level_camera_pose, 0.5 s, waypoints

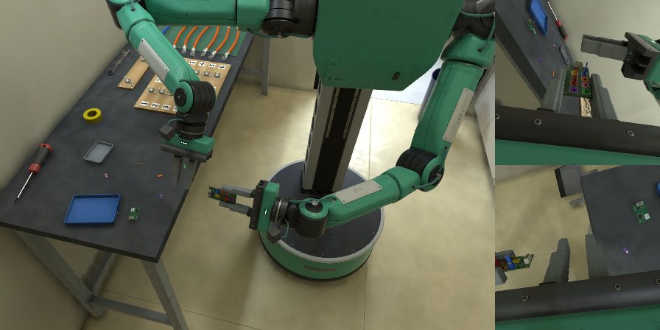R -155 694 544, -20 87 -46, -95 -5 31, 20. L -50 717 519, -95 1 31, 15 -87 47, 29. Camera 1679, 0 76 65, 100 0 0
R461674386480587454405495531020 L487679380405501531515413547029

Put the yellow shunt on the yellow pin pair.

R449690412493599487404497529020 L488679380405501531515413548000
